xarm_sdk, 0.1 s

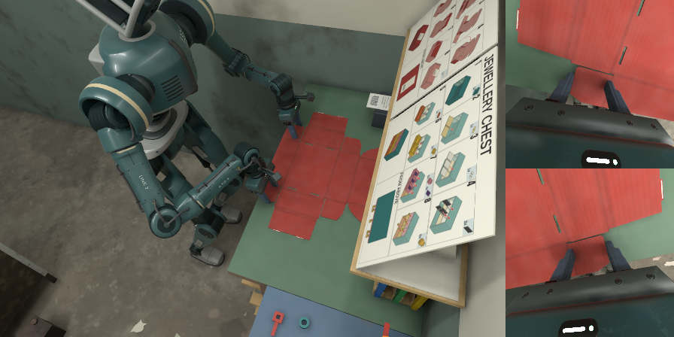R 411 -104 16, 28 4 -96, -8 -100 -6, 58. L 417 189 16, 27 -5 -96, 4 -100 6, 58. Base. Camera 676 -691 1041, -28 52 -81, 93 34 -11
right.set_servo_cartesian([410.5, -104.1, 16.4, -176.4, -16.3, -5.3])
right.set_gripper_position(445)
left.set_servo_cartesian([417.3, 188.6, 16.4, 176.2, -15.6, 3.3])
left.set_gripper_position(446)
base.move(0.0, 0.0, 0.0)

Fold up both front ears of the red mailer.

right.set_servo_cartesian([411.3, -97.2, 27.3, -175.0, -16.5, -6.1])
right.set_gripper_position(433)
left.set_servo_cartesian([417.2, 181.0, 26.4, 174.8, -15.6, 4.2])
left.set_gripper_position(435)
base.move(0.0, -0.1, 0.0)
